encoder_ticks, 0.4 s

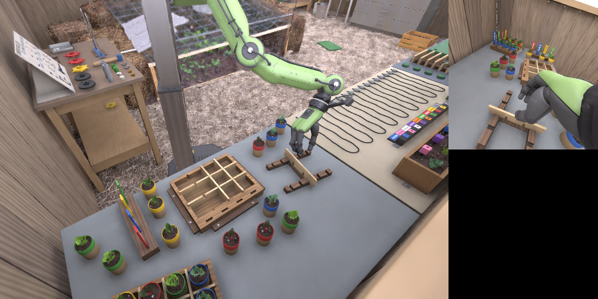R joints 18 38 54 -103 151, 337 -597 936, 3 -33 -94, -97 -23 5, 26, tips 15 26 124, 24 67 125, 6 67 125, -10 40 66. Torso joints 893. Base. Camera -35 -1103 1485, 12 71 -69, 98 -19 -2
2253,2477,2657,879,3761,26,15,26,124,24,67,125,6,67,125,-10,40,66,893,0,0,2048

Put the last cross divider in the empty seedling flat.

2250,2482,2673,865,3759,26,15,27,124,24,67,125,6,68,125,-10,40,65,851,0,0,2048
